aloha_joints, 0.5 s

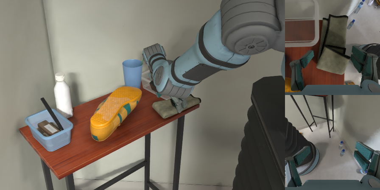R joints 26 31 36 81 -82 72, 420 -306 29, 26 73 -63, 93 -37 -4, 120. L joints 34 22 51 -142 75 -60, 513 327 38, 30 -27 -92, -68 -73 -1, 106. Torso joints 367. Camera -495 345 660, 86 7 -51, 9 -100 0
[0.597, 0.389, 0.894, -2.475, 1.306, -1.043, 0.88, 0.453, 0.549, 0.632, 1.420, -1.432, 1.264, 1.00, 0.367]

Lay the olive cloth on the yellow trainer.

[0.606, 0.371, 0.832, -2.486, 1.253, -1.073, 0.56, 0.453, 0.549, 0.632, 1.420, -1.432, 1.264, 1.00, 0.367]
